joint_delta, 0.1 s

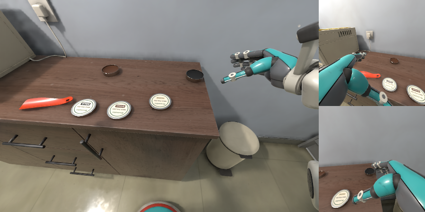R joints 53 42 -6 142 50 -92 96, 361 -111 986, 43 74 -52, 89 -44 12, 63, tips 10 -8 81, 14 69 82, 3 70 83, -8 70 80, -19 69 68. L joints 7 60 75 134 83 -101 75, 257 309 1014, 63 -48 -62, -68 -72 -14, 63, tips 10 24 69, 14 -88 71, 3 -88 71, -8 -88 68, -21 -83 54. Torso joints 222. Camera 140 8 1109, 66 6 -75, 9 -100 0

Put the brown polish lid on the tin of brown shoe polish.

R522501505504511487506500 L534508501497509478505500t500500500i500500499m500500500r500500500l500500500 T474
